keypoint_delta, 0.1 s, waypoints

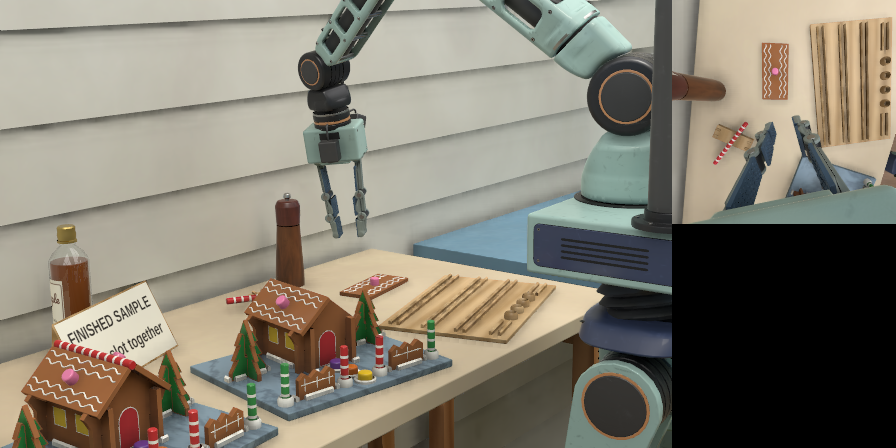R 11 399 1803, 12 99 10, 96 -9 -28, 32. Base. Camera 549, -1 22 98, 100 3 0

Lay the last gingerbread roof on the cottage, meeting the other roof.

R517502530491500499489504491 B500500500
